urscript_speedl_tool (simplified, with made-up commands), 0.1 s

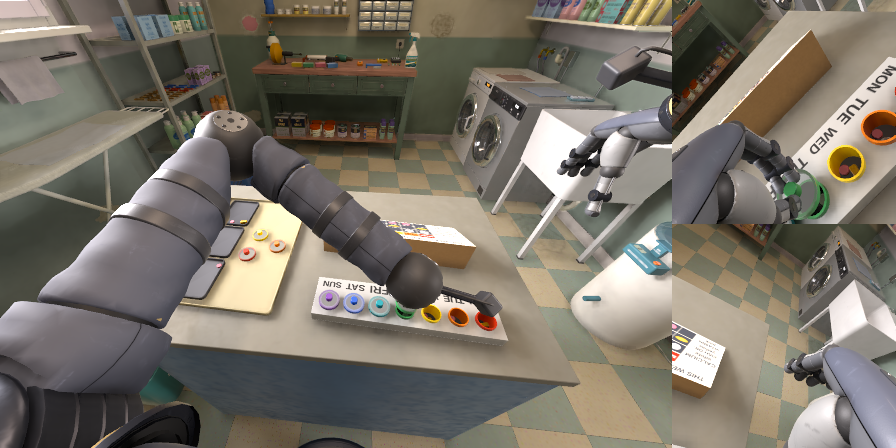R 385 217 327, 0 100 0, 34 0 94, 96, tips 15 -12 123, 21 106 124, 4 106 125, -13 107 122, -28 104 102. L 155 469 284, 0 100 0, -37 0 -93, 8, tips 15 -35 124, 24 -59 126, 6 -57 125, -10 -42 56, -22 -42 51. Base. Head 20 42. Camera 556, 0 67 74, 100 0 0

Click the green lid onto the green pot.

right: speedl(in_tool([0.000, 0.000, 0.000, 0.00, 0.00, 0.00]), a=5)
right: rq_move(0)
right: set_thumb([0.000, 0.000, 0.000])
right: set_index([0.000, 0.000, 0.000])
right: set_middle([0.000, 0.000, 0.000])
right: set_ring([0.000, 0.000, 0.000])
right: set_little([0.000, 0.000, 0.000])
left: speedl(in_tool([0.006, 0.010, 0.074, 0.00, 0.00, 0.00]), a=5)
left: rq_move(255)
left: set_thumb([0.000, 0.000, 0.000])
left: set_index([0.000, 0.000, 0.000])
left: set_middle([0.000, 0.000, 0.000])
left: set_ring([0.000, 0.000, 0.000])
left: set_little([0.000, 0.000, 0.000])
set_base([0.000, 0.000, 0.00])
set_head([0.00, 0.00])
